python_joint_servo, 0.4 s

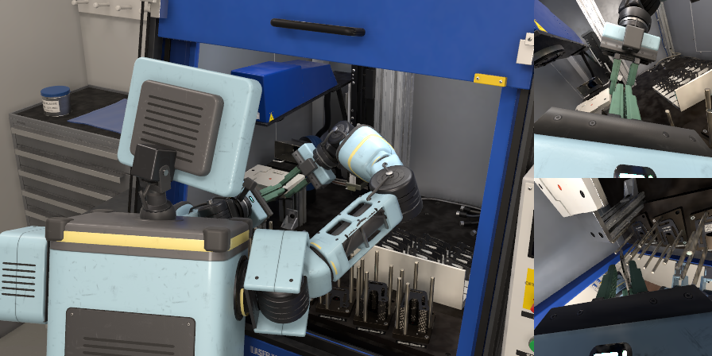R joints -42 137 67 76 -27 69 -134, 572 -177 256, -1 73 -68, -42 -62 -66, 22. L joints 90 3 -72 109 -7 -66 25, 522 -163 273, 83 -56 0, -42 -62 -66, 2. Torso joints 446. Base. Camera -1190 -467 1083, 90 17 -41, 18 -98 -2
right.servo_j([-0.734, 2.397, 1.170, 1.328, -0.477, 1.213, -2.335])
right.gripper.move(0.022)
left.servo_j([1.569, 0.057, -1.250, 1.898, -0.117, -1.154, 0.429])
left.gripper.move(0.002)
torso.move(0.446)
base.move(0.000, 0.000, 0.000)

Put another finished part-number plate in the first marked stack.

right.servo_j([-0.699, 2.378, 1.119, 1.208, -0.524, 1.279, -2.150])
left.servo_j([1.629, 0.056, -1.291, 1.906, -0.012, -1.172, 0.323])
left.gripper.move(0.000)
